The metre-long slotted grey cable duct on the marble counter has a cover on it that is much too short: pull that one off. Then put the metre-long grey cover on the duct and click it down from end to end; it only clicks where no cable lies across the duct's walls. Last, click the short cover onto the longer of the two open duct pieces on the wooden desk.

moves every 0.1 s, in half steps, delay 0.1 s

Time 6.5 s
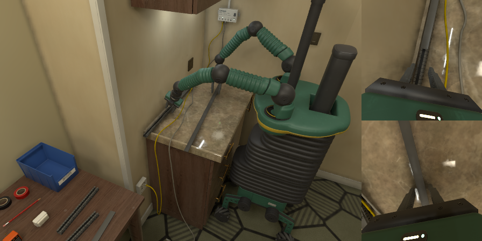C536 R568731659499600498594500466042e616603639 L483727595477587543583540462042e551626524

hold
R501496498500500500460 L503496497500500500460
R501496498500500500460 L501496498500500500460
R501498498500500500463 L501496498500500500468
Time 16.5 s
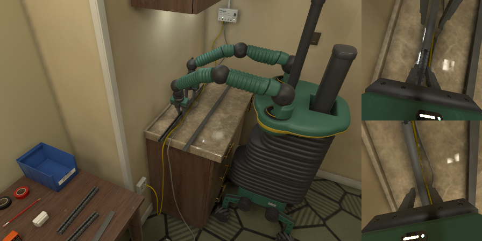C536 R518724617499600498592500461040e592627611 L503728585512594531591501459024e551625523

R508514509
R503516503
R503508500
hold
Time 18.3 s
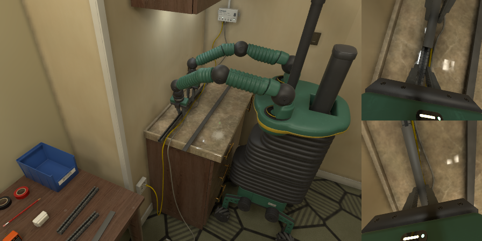C536 R519722618499600498592500461025e592626612 L503728585512594531591501459024e551625523

hold
hold
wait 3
R504496501
R506496502
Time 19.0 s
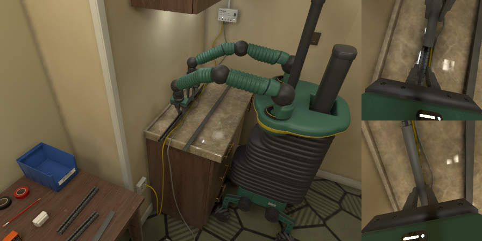C536 R518721618499600498592500461025e592625612 L503728585512594531591501459024e551625523

hold
hold
hold
R514476493 L504498501
R528458485 L506496502
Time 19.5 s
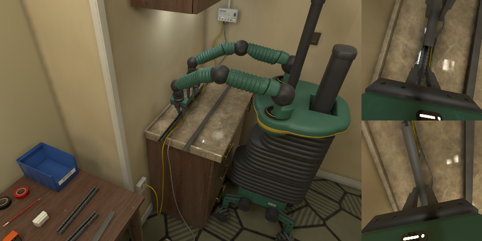C536 R519721619499600498592500461025e593624612 L503728585512594531591501459024e551625523

R555464468 L507496504
R584488456501502498500 L507496501500502500500
R598500449
R599504447 L504496501500504500500
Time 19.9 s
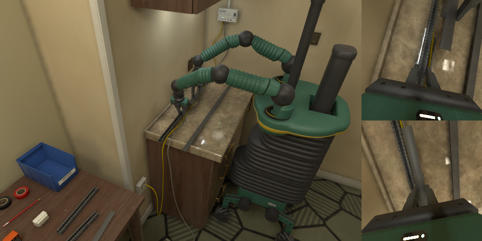C536 R529716613498600499592501460025e598608611 L504728585512594531591501460024e551625523

R598506446500502497500
R598508446
R599508447 L504496501502506501500
R599506447
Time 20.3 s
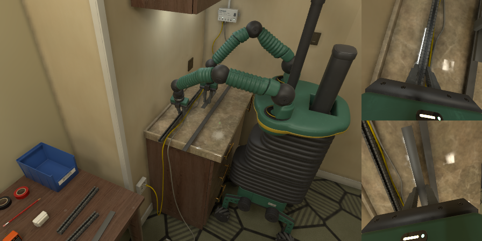C536 R546717603499600499591501459025e606594607 L504728585513594531591501460024e551625523

R598506446501502498500 L506496500500506500500
R593512448
R580526458
R560540469 L503496500500506500500
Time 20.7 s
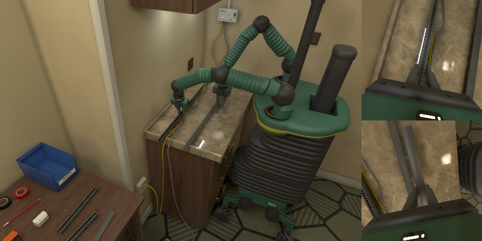C536 R569719591499600500591501458025e612586599 L504728585513594531591501459024e551625523

R534552484
R512556495
R503542500
R502524501 L504496501
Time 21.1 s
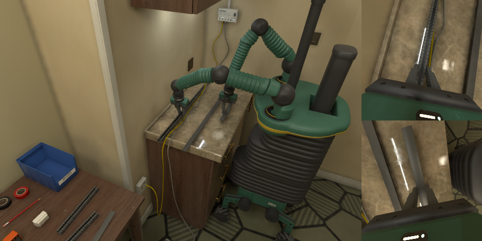C536 R577730587500600500591500458025e608590595 L504728585513594531591501458024e551626523

hold
hold
R503498500
hold
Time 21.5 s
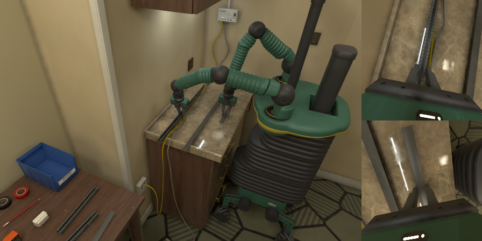C536 R577734587500600500591500458025e606592594 L504728585513594531591501458024e551626523

hold
R502496501500502500515
hold
R502498501500500500500
hold
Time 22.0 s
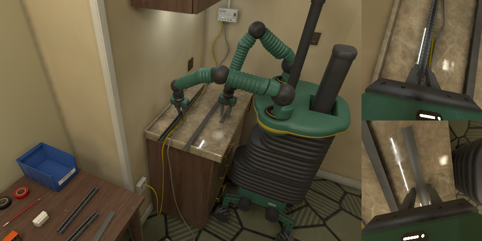C536 R577734587500600500591500458040e606592594 L504728585513594531591501458024e551626523

R503478503
R502442507
R498426527
R490438562502500501500
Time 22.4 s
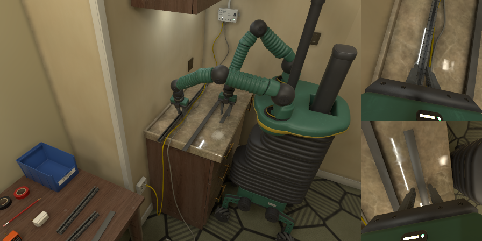C536 R577729587500600500591500458040e609589595 L504728585513594531591501458024e551626523

R482462592
R479478608503500500500
R480486611504500501503
R478488610505500504500
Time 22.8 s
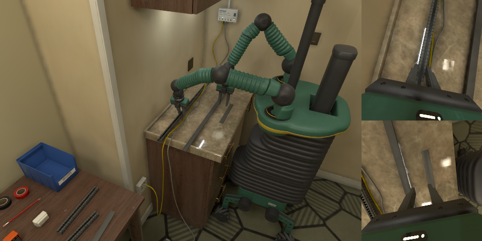C536 R573720604499600501591501458040e615584606 L504728585513594531591501458024e551626523

R478488610505498504500
R480488611
R480488611504500501500
R480488611506500502500
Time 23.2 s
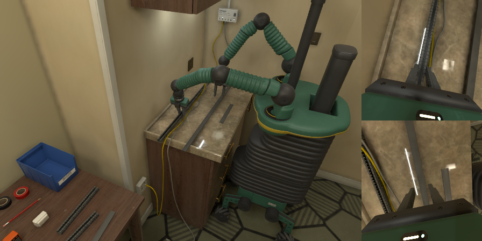C536 R568717627498600504591503459043e617587618 L504728585513594531591501458024e551626523

R479486608
R479486608505500504500
R478488610
R478488610506500502500
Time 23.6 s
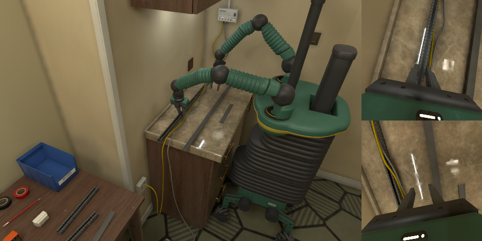C536 R563715650497600506591506459043e618591628 L504728585513594531591501458024e551626523

R479488608
R478486607506500502500
R478486610
R478488610505498504500
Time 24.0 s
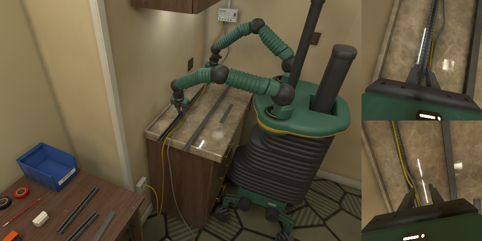C536 R557713673496600509591507459043e618600638 L504728585513594531591501458024e551626523

R484490584
R492494540503500503500
hold
hold
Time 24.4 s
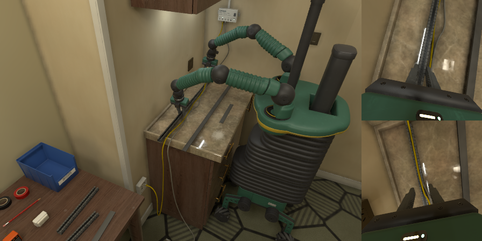C536 R554712690494599510591509460043e617609644 L504728585513594531591501458024e551625523

hold
hold
R501496498
R500496497
hold
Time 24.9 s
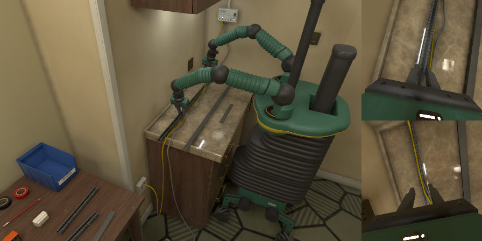C536 R554712690494599511591510460043e617609644 L504728585513594531591501457024e551626523

R500496497
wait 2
R503496497
R503500497
R503522500494500498500
R503548500485502496497
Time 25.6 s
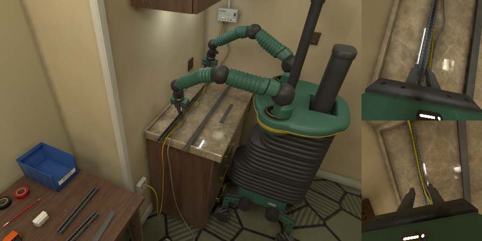C536 R553712690494599511591510460043e617609644 L504728585513594531591501457024e551626523

R503558500483502496500
R503554503487500497500
R503542500493500499500
R503530497
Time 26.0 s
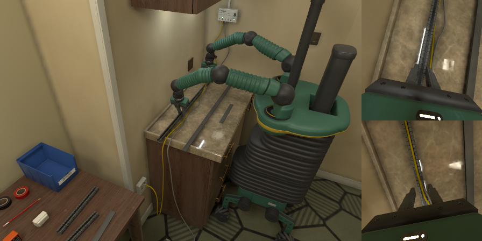C536 R553723690498600501591502459040e614623648 L504728585513594531590501457024e551626523

R503514497
hold
hold
R501496498500500500460
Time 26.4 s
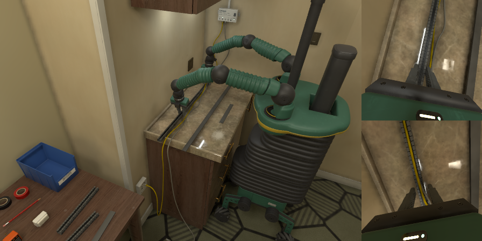C536 R553728690498600499591502459040e614627649 L504728585513594531590501457024e551626523

hold
R501496496
hold
hold
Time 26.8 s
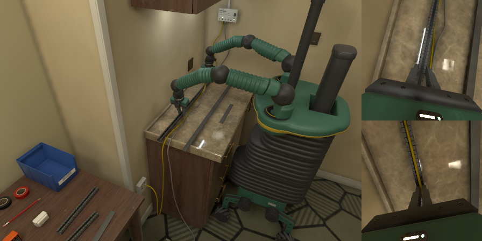C536 R553728690498600499591502459006e614627649 L504728585513594531590501457024e551626523

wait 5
R503496497
hold
hold
R506470502
R508444509
R511428517503500500500
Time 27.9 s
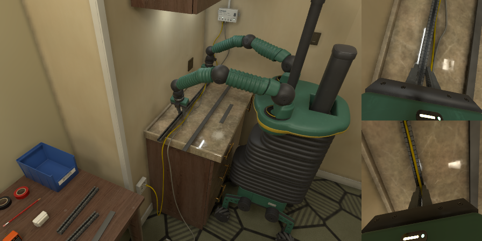C536 R554726690498600499591502459006e614626649 L504728585513594531590501457024e551626523

R512428523506500500500
R514424533510502501500
R516422543514502499500
R518420550517502499500
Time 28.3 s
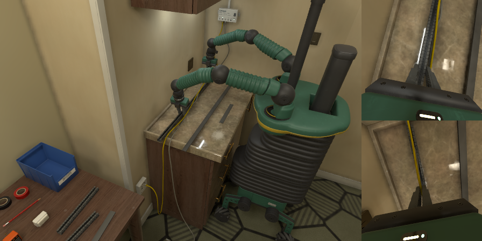C536 R555712695497600503591504459006e617617648 L504728585513594531590501457024e551626523

R517418554517502499500
R519418555520502498500
R522422555520502498500
R522424555520502498500
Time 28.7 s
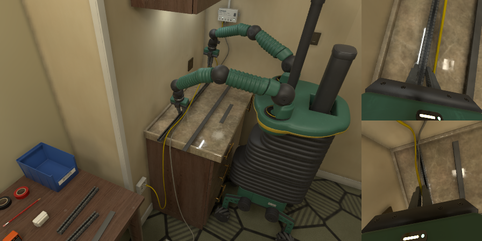C536 R558696705498599514591508459006e619611647 L504728585513594531590501457024e551626523

R523428553518502497500 L504496498499502502500
R524434549518502497500
R523436548518502497500
R524434549520502498500
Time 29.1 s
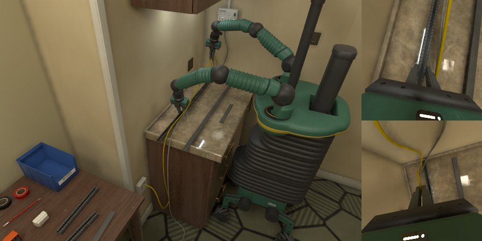C536 R561682715499597525590512459006e621607646 L504728585513594531590502457024e551625523

R524438546518502497500
R520458530513502498500
L503496500
hold
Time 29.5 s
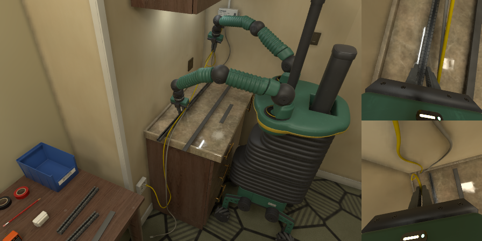C536 R565672723500594533590515459006e622604645 L504728585513595530590501456024e551625524

hold
hold
hold
hold
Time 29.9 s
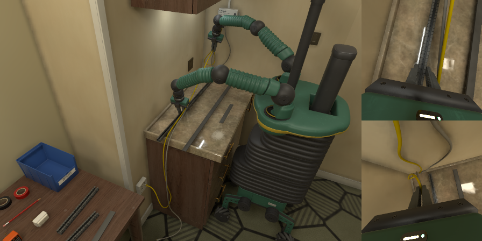C536 R565671723500594534590515459006e622604645 L504728585513595530590501456024e551626524

hold
hold
hold
hold
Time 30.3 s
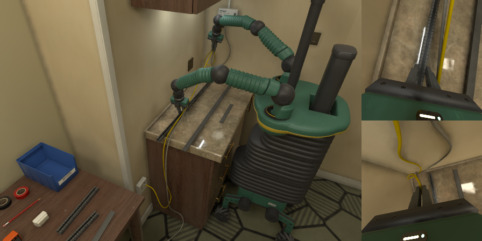C536 R565671724500594535590515459006e622604645 L504728585513595530590501456024e551626524

hold
hold
hold
hold
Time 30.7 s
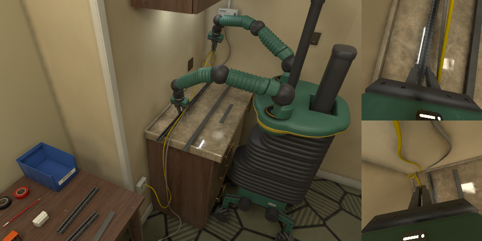C536 R565671724500594535590515459006e622604645 L504728585513595530590501456024e551626524

hold
hold
hold
hold
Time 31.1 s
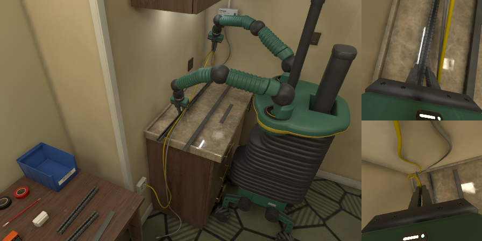C536 R565671724500594535590515459006e622604645 L504728585513595530590501456024e551626524

hold
hold
hold
hold
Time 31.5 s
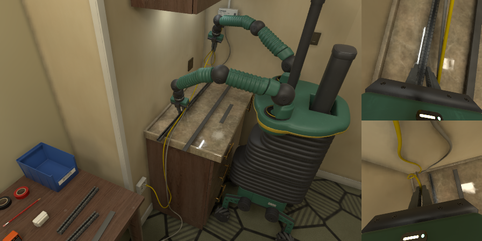C536 R565671724500594535590515459006e622604645 L504728585513595530590501456024e551626524

hold
hold
hold
hold
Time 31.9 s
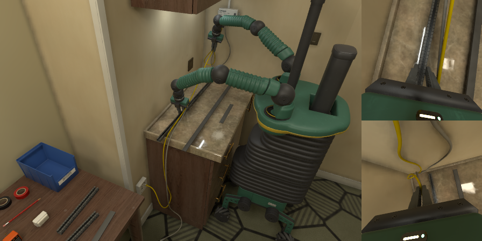C536 R565671724500594535590515459006e622604645 L504728585513595530590501456024e551626524

hold
hold
hold
hold
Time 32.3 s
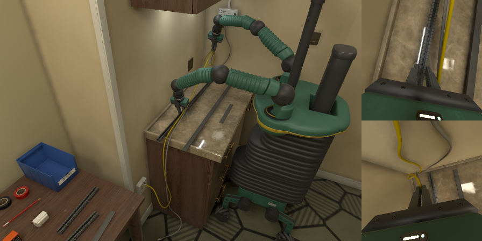C536 R565671724500594535590515459006e622604645 L504728585513595530590501456024e551626524

hold
hold
R524512468498502496500
R544528435496502492500
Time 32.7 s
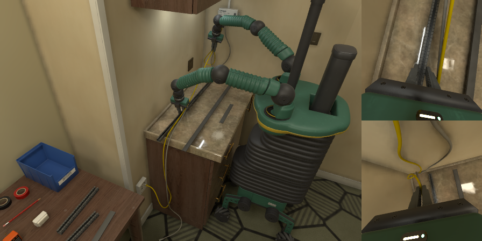C536 R565671724500594535590515459006e622604645 L504728585513594530590501456024e551626524

R555534416495502491500
R555534413492502491500
R552538413491502489500
R548542415491502489500
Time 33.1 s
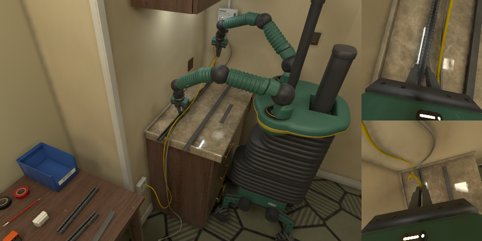C536 R574678709505595531591509458006e628590638 L504728585513595530590501456024e551626524

R535550417494502492500
R519560425495502493500
R497572435
R478578445
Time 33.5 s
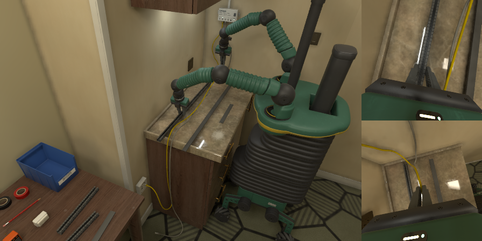C536 R581689692511596526590501457006e629585632 L504728585513595530590501456024e551626524

R466582453
R465580460500500500500
R469572469
R473564480
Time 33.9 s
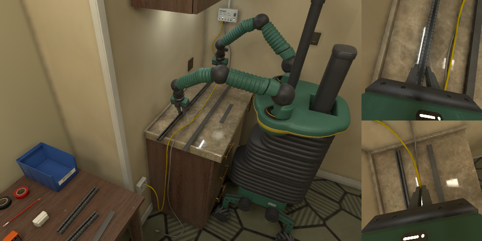C536 R576707682512596525590500457006e620592632 L504728585513594530590501456024e551626524

R475560489
R475556495
R474554499
R479550500
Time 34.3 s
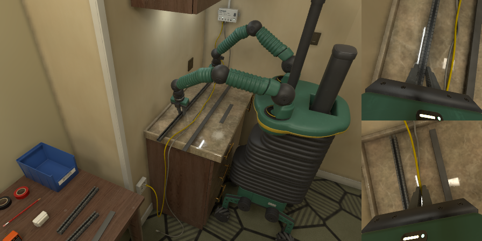C536 R570720680512596525590500457006e612602633 L504728585513594530590502456024e551626524

R487532500
hold
hold
hold
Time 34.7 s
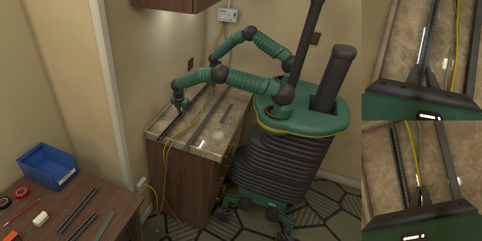C536 R566728680512596525590500457006e609609634 L504728585513595530590501456024e551626524

hold
hold
hold
hold
